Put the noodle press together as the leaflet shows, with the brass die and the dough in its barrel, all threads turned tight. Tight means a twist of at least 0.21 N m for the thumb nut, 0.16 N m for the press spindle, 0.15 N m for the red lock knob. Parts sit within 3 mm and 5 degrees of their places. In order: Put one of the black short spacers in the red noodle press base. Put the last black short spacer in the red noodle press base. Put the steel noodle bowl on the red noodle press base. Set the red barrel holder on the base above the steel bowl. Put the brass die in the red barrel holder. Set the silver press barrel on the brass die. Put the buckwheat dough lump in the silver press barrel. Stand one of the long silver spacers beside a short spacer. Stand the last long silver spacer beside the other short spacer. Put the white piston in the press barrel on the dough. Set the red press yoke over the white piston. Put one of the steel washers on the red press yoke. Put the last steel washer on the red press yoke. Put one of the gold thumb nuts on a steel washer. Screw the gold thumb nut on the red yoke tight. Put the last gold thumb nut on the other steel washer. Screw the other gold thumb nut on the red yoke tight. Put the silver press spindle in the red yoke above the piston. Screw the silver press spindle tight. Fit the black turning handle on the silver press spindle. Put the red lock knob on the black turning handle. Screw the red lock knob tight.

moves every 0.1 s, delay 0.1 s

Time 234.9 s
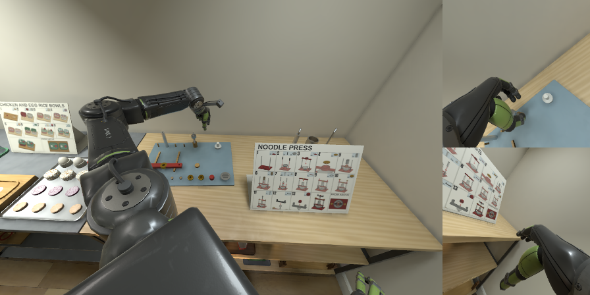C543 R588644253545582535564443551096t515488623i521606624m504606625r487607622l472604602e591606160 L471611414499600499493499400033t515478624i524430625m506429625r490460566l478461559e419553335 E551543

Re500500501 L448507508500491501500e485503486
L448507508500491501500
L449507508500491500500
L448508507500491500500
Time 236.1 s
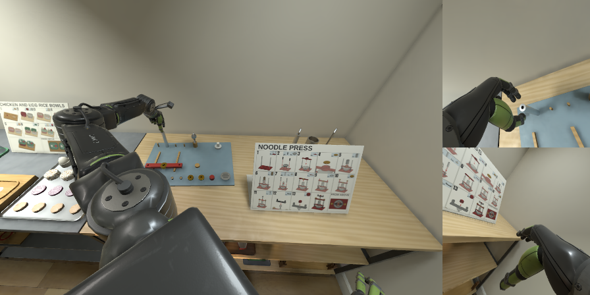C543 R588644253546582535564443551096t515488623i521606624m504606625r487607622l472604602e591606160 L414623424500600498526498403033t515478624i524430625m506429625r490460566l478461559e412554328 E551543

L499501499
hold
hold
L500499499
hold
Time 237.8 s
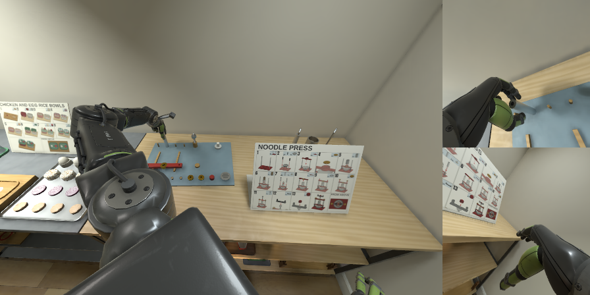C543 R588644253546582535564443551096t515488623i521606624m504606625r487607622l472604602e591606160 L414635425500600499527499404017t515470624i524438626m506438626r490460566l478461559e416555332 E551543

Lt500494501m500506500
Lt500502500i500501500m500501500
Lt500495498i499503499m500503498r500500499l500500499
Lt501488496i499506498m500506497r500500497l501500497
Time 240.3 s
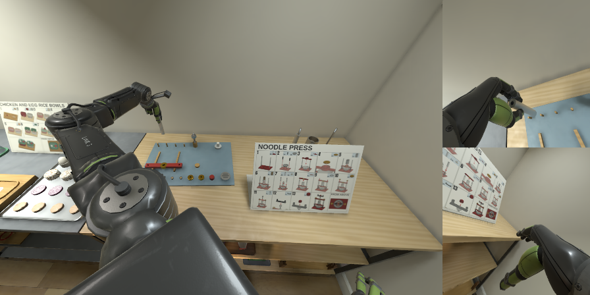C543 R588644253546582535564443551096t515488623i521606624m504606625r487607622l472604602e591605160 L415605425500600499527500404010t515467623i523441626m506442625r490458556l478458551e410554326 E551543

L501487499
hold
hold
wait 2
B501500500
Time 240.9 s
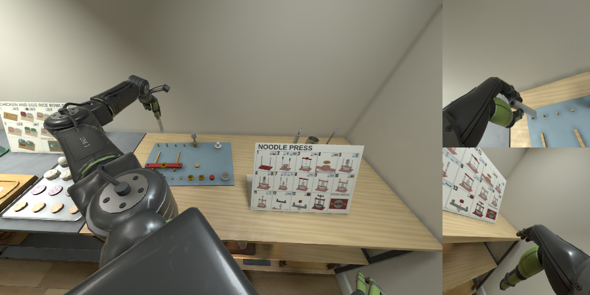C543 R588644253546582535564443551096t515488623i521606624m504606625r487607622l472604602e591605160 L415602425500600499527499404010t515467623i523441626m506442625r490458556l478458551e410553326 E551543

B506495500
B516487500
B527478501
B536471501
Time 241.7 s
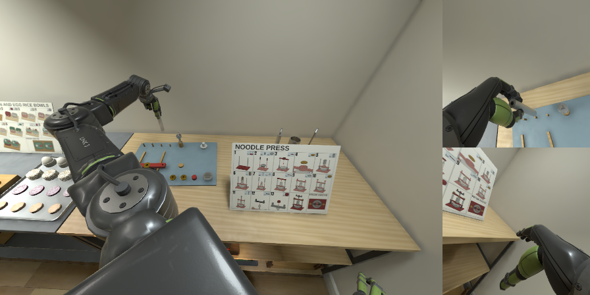C543 R589644253545582535564443551096t515488623i521606624m504606625r487607622l472604602e594605160 L415602425499600499527500404010t515467623i523441626m506442625r490458556l478458551e413553326 E551543

B537471501
B528478500
B518486500
hold
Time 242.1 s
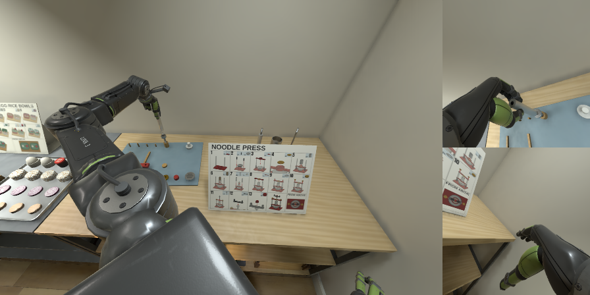C543 R587644253545582535565443551096t515488623i521606624m504606625r487607622l472604602e590606160 L414602425499600499527500404010t515467623i523441626m506442625r490458556l478458551e409553326 E551543

Li498510496m500505498r500499500
hold
hold
hold
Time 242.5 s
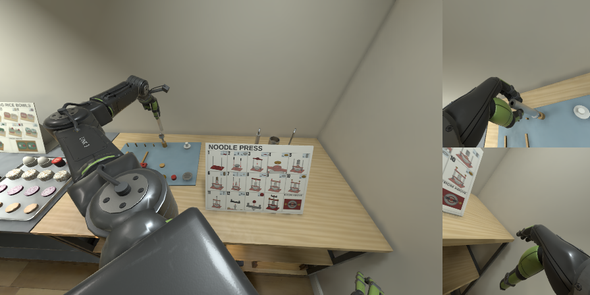C543 R589644253546582535564443551096t515488623i521606624m504606625r487607622l472604602e592606160 L415603425500600499527499404010t515467623i523441625m506442625r490457556l478458551e411553326 E551543

hold
hold
hold
hold
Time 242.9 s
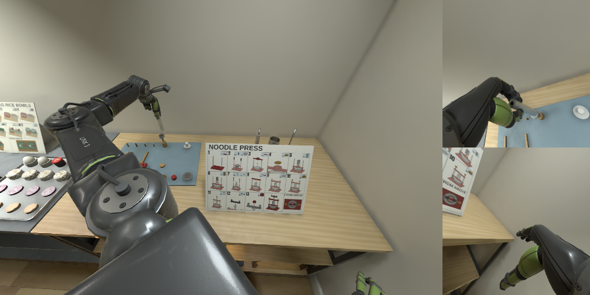C543 R588644253545582535564443551096t515488623i521606624m504606625r487607622l472604602e591605160 L415602425499600499527500404010t515467623i523441625m506442625r490457556l478458551e410553326 E551543

hold
L511493497500501500500
L524488495500503500500
L537488492500505500500
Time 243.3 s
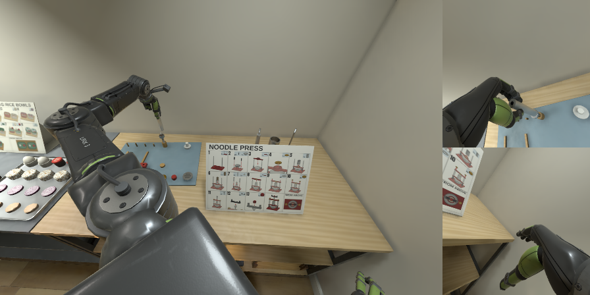C543 R589644253546582535564443551096t515488623i521606624m504606625r487607622l472604602e591605160 L418601424500600499526499403010t515467623i523441625m506442625r490457556l478458551e410553326 E551543

L546490490500506500500
L551490490500506500500
L551491490500507500500
L552491490499507500500
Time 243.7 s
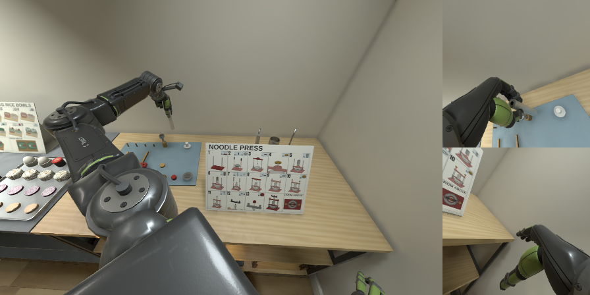C543 R588644253546582535564443551096t515488623i521606624m504606625r487607622l472604602e591606160 L437597420499600500517500401010t515467623i523441625m506442625r490457556l478458551e411553327 E551543

L552491490499507499500
L552491489500507499500
L551491489500507500500
L552490489500507500500
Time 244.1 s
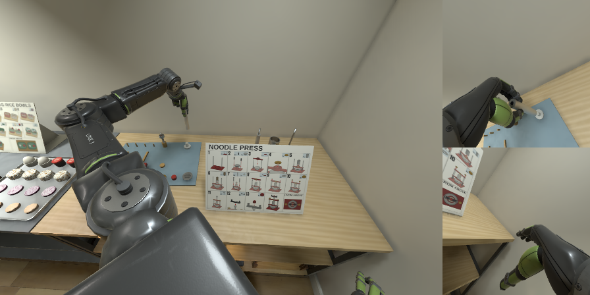C543 R588644253546582535564443551096t515488623i521606624m504606625r487607622l472604602e591606160 L460593416499600500506500400010t514467623i523441625m506442625r490457556l478458551e416552332 E551543

L552490490500506500500
L552490490500506500500
L552490489499507499500
L551491489499507499500
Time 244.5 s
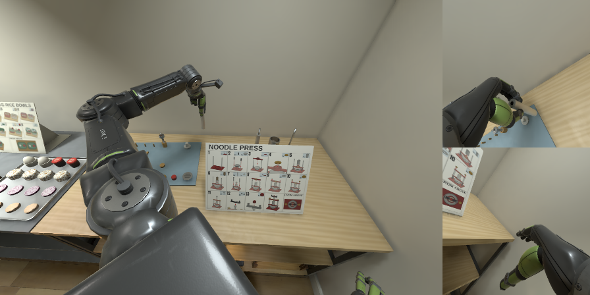C543 R588644253545582535564443551096t515488623i521606624m504606625r487607622l472604602e591606160 L482590412499600500497500400010t514467623i523441625m506442625r490457556l478458551e425553339 E551543

L551490489500507500500
L551490489500507500500
Re500500501 L551490489500507499500e531495515
L551490489500507499500
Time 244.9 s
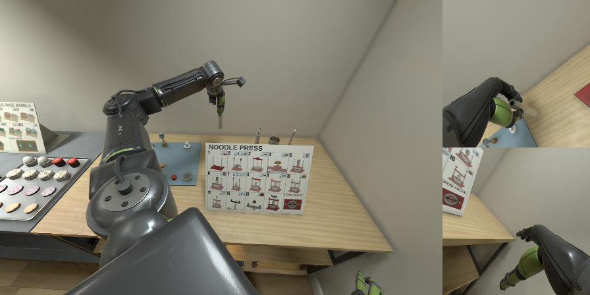C543 R588644253545582535564443551096t515488623i521606624m504606625r487607622l472604602e591606160 L504586408499600499486499401010t514467623i523441625m506442625r490457556l478458551e438552346 E551543

L551490489501507500500
L551491489501506500500
L551490489500506500500
L551490489500507500500
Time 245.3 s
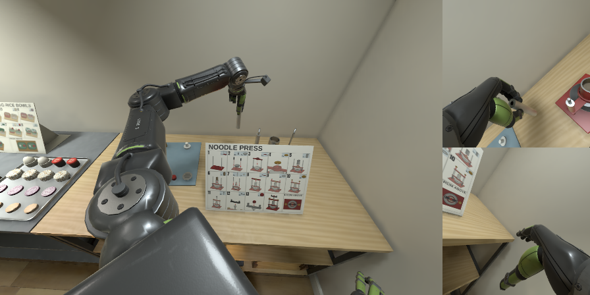C543 R588644253545582535564443551096t515488623i521606624m504606625r487607622l472604602e590606160 L527583403499600500476499403010t514467623i523441625m506442625r490457556l478458551e454550351 E551543

L551490489501507499500
L550490489501507499500e540492503
L550490489500507500500
L551490488500507500500
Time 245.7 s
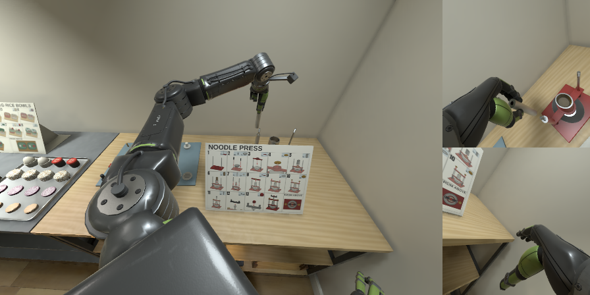C543 R588644253546582535564443551096t515488623i521606624m504606625r487607622l472604602e590606160 L549579399500600499466499406010t514467623i523441625m506442625r490457556l478458551e472548353 E551543

L551491488501506499500t503486496i498511496
L550490489501506499500
L550490489501507500500
L548491489500506500500
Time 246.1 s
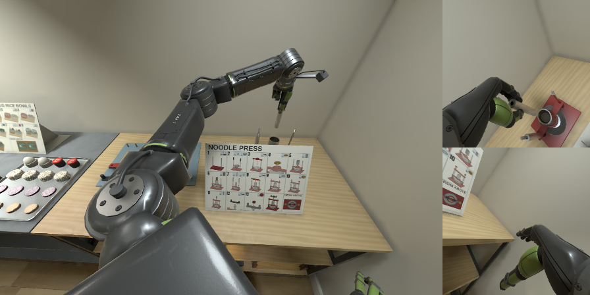C543 R588644253545582535564443551096t515488623i521606624m504606625r487607622l472604602e590606160 L571576395500600499457499410010t515467624i523441625m506442625r490457556l478458551e493545349 E551543

L543493491500505499500
L530499493501504499500
L516505496501503500500
L505505499
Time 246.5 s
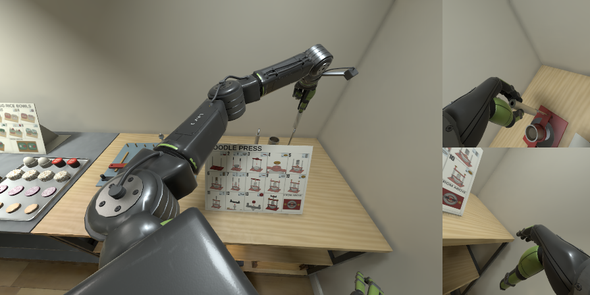C543 R588645253545582535564443551096t515488623i521606624m504606625r487607622l472604602e589606161 L587575392499600499450499413010t515467624i523441625m506442625r490457556l478458551e506544343 E551543

hold
hold
hold
hold
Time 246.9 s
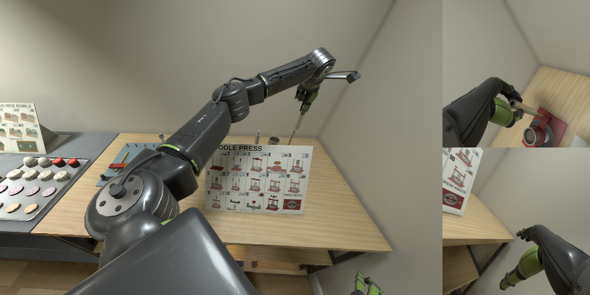C543 R588644253545582535564443551096t515488623i521606624m504606625r487607622l472604602e590606160 L588576392499600499450499414010t515467624i523441625m506442625r490457556l478458551e507545343 E551543

hold
L498499499
hold
hold
hold
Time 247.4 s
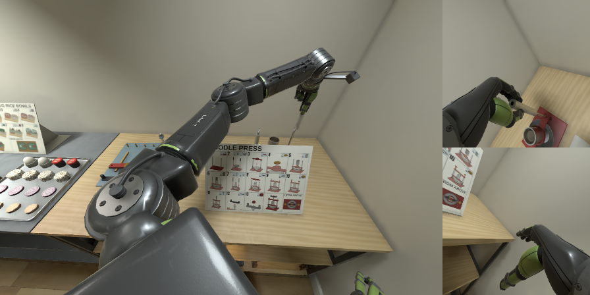C543 R588644253545582535564443551096t515488623i521606624m504606625r487607622l472604602e590606160 L588576392499600500450499413010t515467624i523441625m506442625r490457556l478458551e506545343 E551543

hold
L498499501
L496499503
L496500502
L498502500
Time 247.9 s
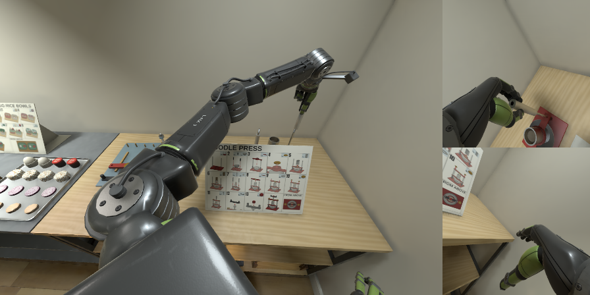C543 R588644253545582535564443551096t515488623i521606624m504606625r487607622l472604602e590606160 L587576393499600499450499413010t515467624i523441625m506442625r490457556l478458551e506545343 E551543

L499504499
L499504498
L499504498
L499504498e500499500
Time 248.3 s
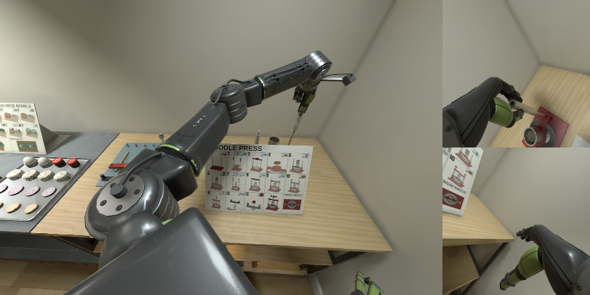C543 R588644253545582535564443551096t515488623i521606624m504606625r487607622l472604602e590606160 L587578393499600500450499414010t515467624i523441625m506442625r490457556l478458551e505546344 E551543

L498502498
hold
hold
hold
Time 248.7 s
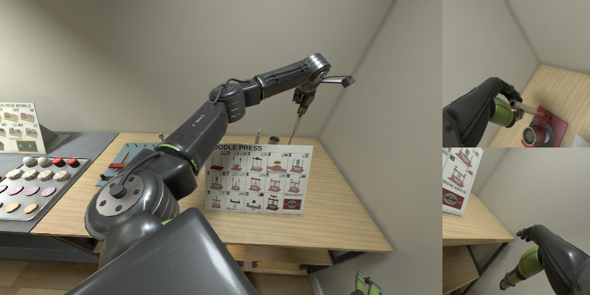C543 R588644253545582535564443551096t515488623i521606624m504606625r487607622l472604602e590606160 L587579392499600500450499413011t515468624i523441625m506442625r490457556l478458551e505546344 E551543

L500506498t501485495m500504498
L500512498
L499515499
L498515499
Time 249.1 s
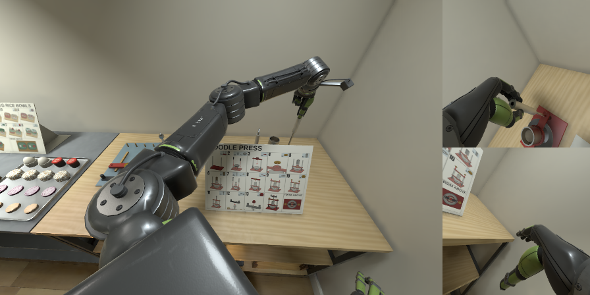C543 R588644253545582535564443551096t515488623i521606624m504606625r487607622l472604602e590606160 L588582392500600500450500413010t514467624i523442625m506442625r490457556l478458551e504547345 E551543

L498526498
L499537500
L500536500
L498535499
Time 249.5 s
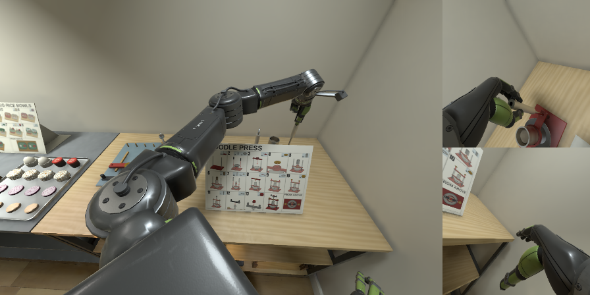C543 R588644253545582535564443551096t515488623i521606624m504606625r487607622l472604602e590606160 L588596392499600499450499414010t514467624i523442625m506442625r490457556l478458551e503554345 E551543

L497535498
L498535498e501514499
L498530499
L498522499
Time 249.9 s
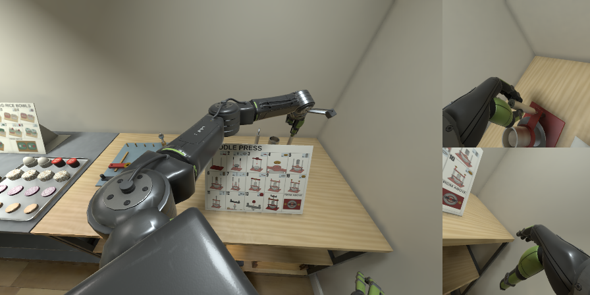C543 R588644253545582535564443551096t515488623i521606624m504606625r487607622l472604602e590606160 L587611392499600500450500414010t514467624i523442625m506441625r490457556l478458551e502560345 E551543

L498511499
hold
hold
Lt503486496m500506498
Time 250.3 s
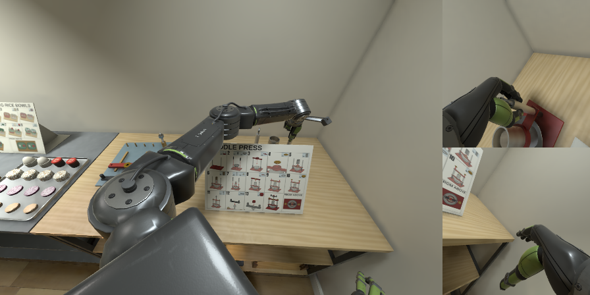C543 R588644253545582535564443551096t515488623i521606624m504606625r487607622l472604602e590605160 L587614392500600500450500414010t514467624i523442625m506441625r490457556l478458551e502562345 E551543

Lt503489497i499508497m500504499
Lt501496499i499503499m500502499
Lt499501500i500499500m500499500
Lt499503500i499497500m500497500
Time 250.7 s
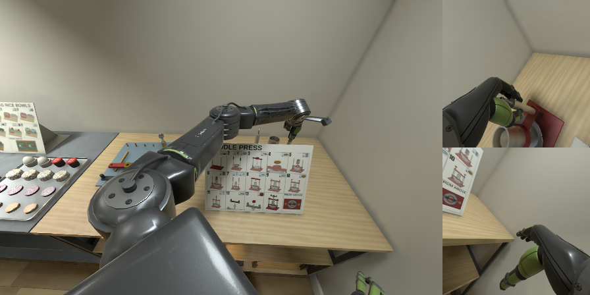C543 R588644253545582535564443551096t515488623i521606624m504606625r487607622l472604602e590605160 L587614392500600500450500413012t515467624i524440626m506441625r490457556l478458551e502562345 E551543

Lt499505500i500496500m500495500
Lt500508500i500491499m500490499r500501502l501502502
Lt501505500i500491499r500502506l500501503
Li500495500m500496500r500501504l500502506
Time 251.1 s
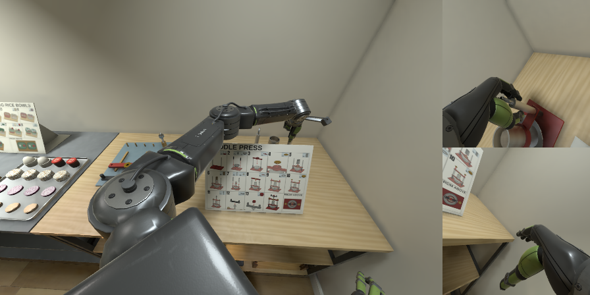C543 R588644253545582535564443551096t515488623i521606624m504606625r487607622l472604602e590605160 L587614392499600500450499413026t514474624i524433625m506433625r490458558l478459552e503562345 E551543

L500497499i500499501l500501503
L500487499r500500502
L499474499i500501500l501500502
L499461499r500500502
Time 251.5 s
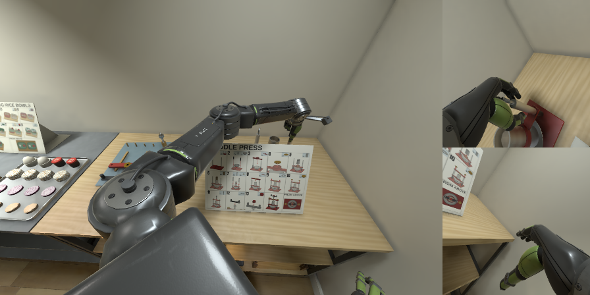C543 R588644253545582535564443551096t515488623i521606624m504606625r487607622l472604602e590605160 L587610392499600500450499413030t515475624i524430626m506431625r490459562l478461556e502559345 E551543

L497453499r500500502
L488456501500498500500r500500502l500500502
L476464504500496500500r500500502
L463479508499494500500e470489511
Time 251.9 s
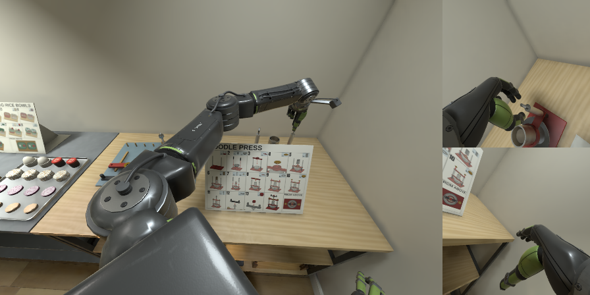C543 R588644253545582535564443551096t515488623i521606624m504606625r487607622l472604602e590606161 L584593393500600500452500412029t515475624i524431625m506431625r490459564l478461559e498552348 E551543

L453493510499493500500r500501501
L448501510500493500500
L448504510500493500500
L450506509499492500500
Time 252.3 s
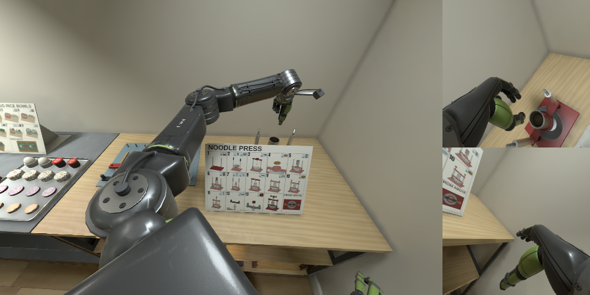C543 R588645253545582535564443551096t515488623i521606624m504606625r487607622l472604602e590606160 L564591397500600500461500408029t515475624i524431625m506431625r490460566l478461559e479553352 E551543

L451509509499492501500
L451512509500492501500
L452514509500493500500
L452516508500493500500
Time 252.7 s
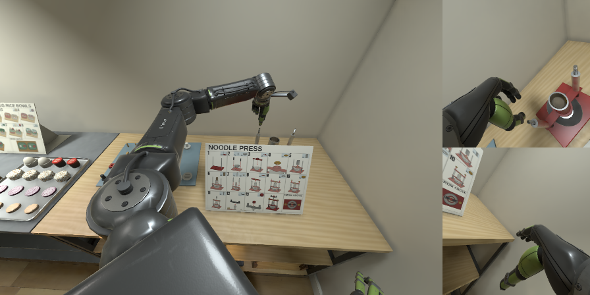C543 R588645253545582535564443551096t515488623i521606624m504606625r487607622l472604602e590606160 L543596402500600500472500404029t515475624i524431625m506431625r490460566l478461559e461556353 E551543

L453518508499492500500
L454519508499492500500
L454519509500493500500
L454519509500493501500
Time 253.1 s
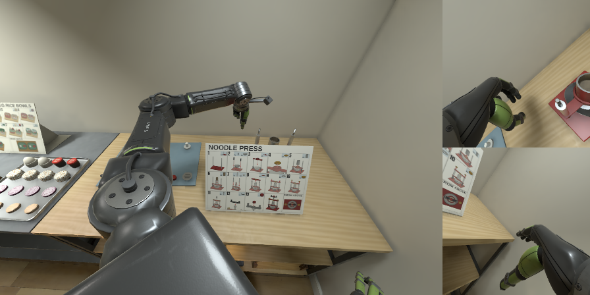C543 R588645253545582535564443551096t515488623i521606624m504606625r487607622l472604602e590606160 L522604406500600499483499401029t515475624i524431625m506431625r490460566l478461559e446557349 E551543

L453520508500492501500
L454520508500492500500
L454519508500493500500
L453519508500493500500
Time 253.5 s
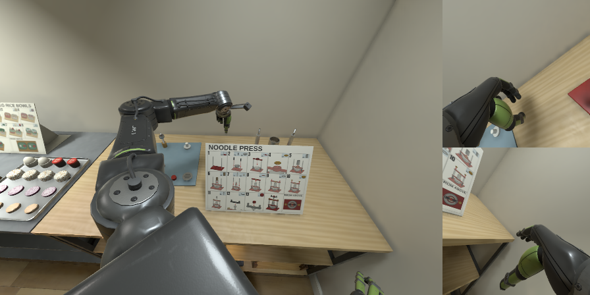C543 R588645253545582535564443551096t515488623i521606624m504606625r487607622l472604602e590606160 L502614411500600499495499400029t515475624i524431625m506431625r490460566l478461559e435557345 E551543

L453520508500492500500
L454520508500492500500
L455519508500492500500
L454519508500492500500
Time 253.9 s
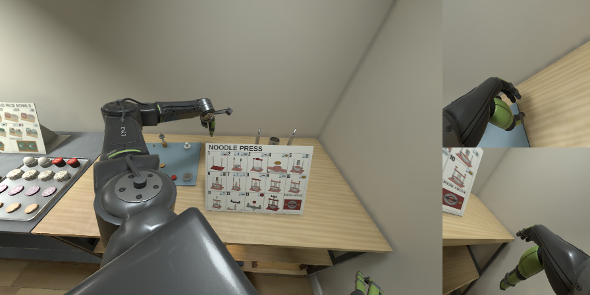C543 R588645253545582535564443551096t515488623i521606624m504606625r487607622l472604602e591606160 L482623415500600499506499400029t515475624i524431625m506431625r490460566l478461559e427556341 E551543

L453519508500493500500
L454519508500493500500
L454520508501492501500
L457519508501493501500
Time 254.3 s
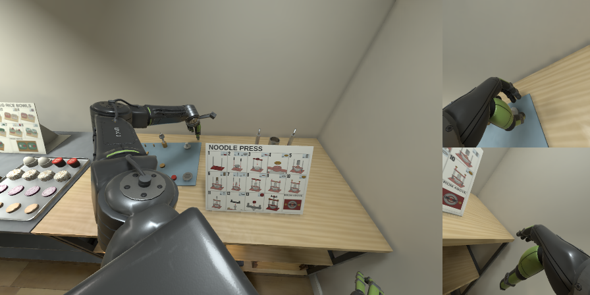C543 R588644253545582535564443551096t515488623i521606624m504606625r487607622l472604602e591606160 L462632419501600498518498402029t515475624i524431625m506431625r490460566l478461559e424555338 E551543

L461517507500494500500
L473515504500495500500
L486514502
L496508500
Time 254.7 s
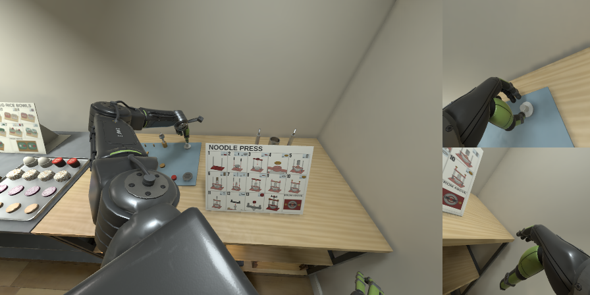C543 R588644253546582535564443551096t515488623i521606624m504606625r487607622l472604602e591606160 L448640422500600498526498403029t515475624i524431625m506431625r490460566l478461559e424556338 E551543

L500502499
hold
hold
hold
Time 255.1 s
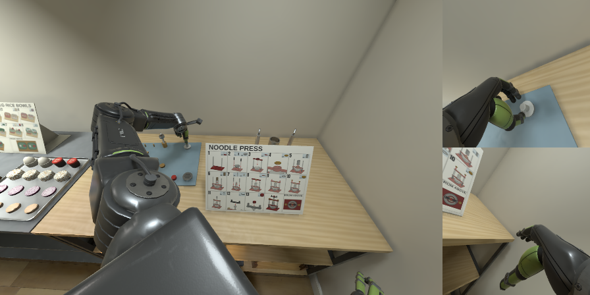C543 R588645253546582535564443551096t515488623i521606624m504606625r487607622l472604602e591606160 L447642422500600498526499403029t515475624i524431625m506431625r490460566l478461559e424556339 E551543

hold
hold
L501499499
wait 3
L500506500501500500500
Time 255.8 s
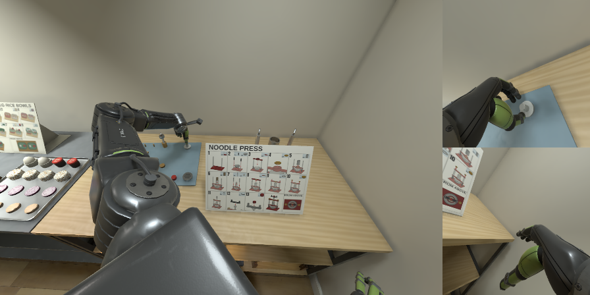C543 R588645253545582535564443551096t515488623i521606624m504606625r487607622l472604602e591606160 L447642422500600498526499403029t515475624i524431625m506431625r490460566l478461559e424556339 E551543

L499513500502499501500
L499515500
L500512499
L500506499
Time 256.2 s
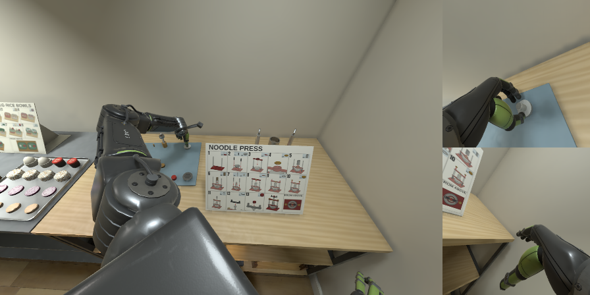C543 R588645253545582535564443551096t515488623i521606624m504606625r487607622l472604602e591606160 L447648423499600500526500404029t515475624i524431625m506431625r490460566l478461559e427559340 E551543

hold
hold
Lt500496500i500506500m500505500
Lt500490500i500512500m500511500
Lt500490501i500511500m500511500
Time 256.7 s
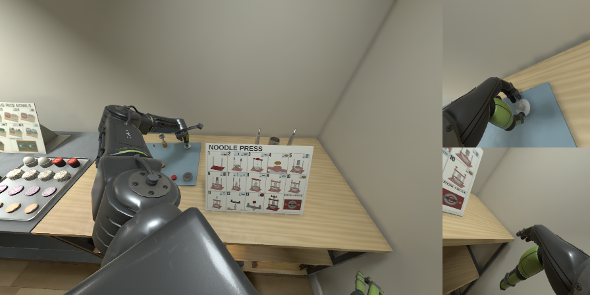C543 R588645253545582535564443551096t515488623i521606624m504606625r487607622l472604602e591606160 L447649423499600500526500404024t515473624i524434626m506434625r490460566l478461559e427559340 E551543

Lt500492501m500505500
Lt500501500i500502500
Lt501494497i499504498m500503498r500500499l501500499
Lt501487495i498508497m500507497r500500497l501500497
